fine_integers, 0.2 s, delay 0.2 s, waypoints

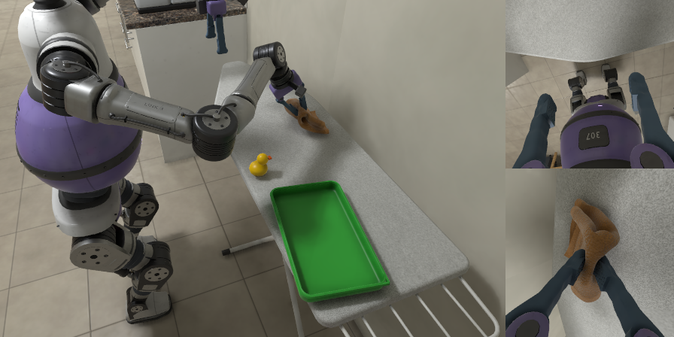R 649 -215 950, 49 -4 -87, -87 6 -49, 9. L 441 -60 1132, 0 0 -100, 0 -100 0, 100. Camera 176 -1045 1563, 26 69 -68, 93 -36 0
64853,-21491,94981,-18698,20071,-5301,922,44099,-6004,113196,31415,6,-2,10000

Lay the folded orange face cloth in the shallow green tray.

62887,-21346,92540,-19351,20755,-4302,420,44097,-5991,113192,31419,9,-1,10000
